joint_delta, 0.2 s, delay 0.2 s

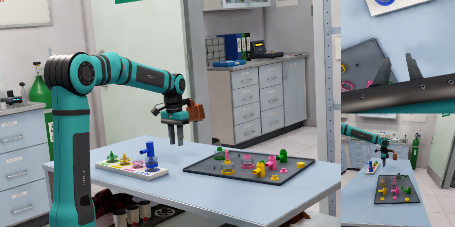R joints -9 2 104 0 74 14, 662 99 100, 0 1 -100, 9 100 1, 33. Camera -708 -1081 530, 74 65 -17, 64 -76 -8

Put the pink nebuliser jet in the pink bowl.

R595561438496499406500
